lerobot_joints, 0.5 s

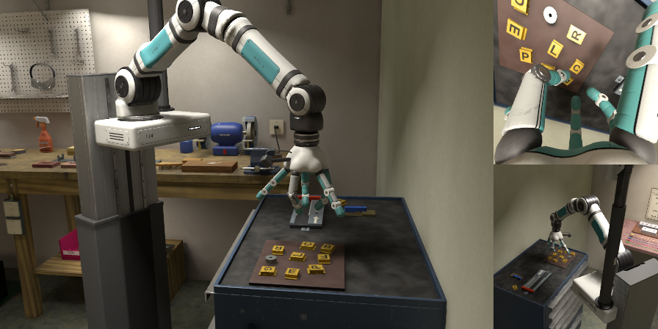R joints 1 50 78 0 52 -92, 699 -5 119, 0 0 -100, -2 100 0, 41, tips 0 -29 146, 113 -37 129, 16 23 146, -17 23 146, -113 -37 129. Torso joints 888. Camera 1315 -916 475, -64 73 -22, 75 66 -3
{"j1.pos": 0.5, "j2.pos": 50.2, "j3.pos": 78.0, "j4.pos": -0.1, "j5.pos": 51.9, "j6.pos": -91.5, "grip.pos": 26, "thumb_x.pos": 0.0, "thumb_y.pos": -28.5, "thumb_z.pos": 146.5, "index_x.pos": 112.7, "index_y.pos": -36.6, "index_z.pos": 129.3, "middle_x.pos": 16.4, "middle_y.pos": 22.6, "middle_z.pos": 146.4, "ring_x.pos": -16.6, "ring_y.pos": 23.0, "ring_z.pos": 146.5, "little_x.pos": -112.7, "little_y.pos": -36.6, "little_z.pos": 129.3, "t1.pos": 888.2}

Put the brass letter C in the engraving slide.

{"j1.pos": -0.1, "j2.pos": 56.4, "j3.pos": 77.2, "j4.pos": 0.0, "j5.pos": 46.2, "j6.pos": -108.2, "grip.pos": 26, "thumb_x.pos": 0.0, "thumb_y.pos": -28.5, "thumb_z.pos": 146.5, "index_x.pos": 112.9, "index_y.pos": -36.7, "index_z.pos": 129.4, "middle_x.pos": 16.3, "middle_y.pos": 22.7, "middle_z.pos": 146.8, "ring_x.pos": -16.4, "ring_y.pos": 23.2, "ring_z.pos": 147.1, "little_x.pos": -112.9, "little_y.pos": -36.7, "little_z.pos": 129.4, "t1.pos": 888.2}
